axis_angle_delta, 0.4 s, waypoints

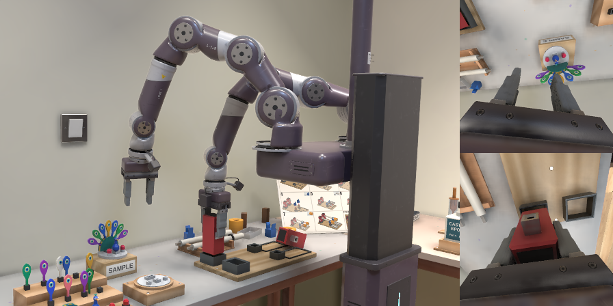R 314 175 115, 1 0 -100, -100 0 -1, 55. L 414 379 218, 19 -8 -98, 35 94 -1, 52. Base. Camera -815 1225 509, 71 -70 -10, -70 -71 2

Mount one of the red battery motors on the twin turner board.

right position: 0.2 -0.2 -1.6; rotation: 0.74 -0.63 -0.23 0.1; gripper: 4.5
left position: 0.0 0.0 0.0
base: 0.0 0.0 0.0
